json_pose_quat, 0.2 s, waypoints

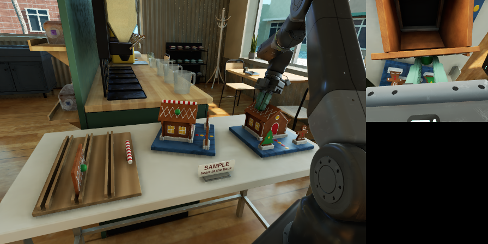R 481 -385 147, -3 44 -90, -97 20 13, 21. Base. Camera 44 390 429, 71 -57 -41, -61 -79 4
{"arm": {"position": [0.481, -0.385, 0.147], "rotation": [0.127, -0.604, 0.765, 0.186], "gripper": 0.021}, "base": [0.000, 0.000, 0.000]}

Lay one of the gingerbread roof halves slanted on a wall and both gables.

{"arm": {"rotation": [0.126, -0.605, 0.765, 0.184], "gripper": 0.038}}
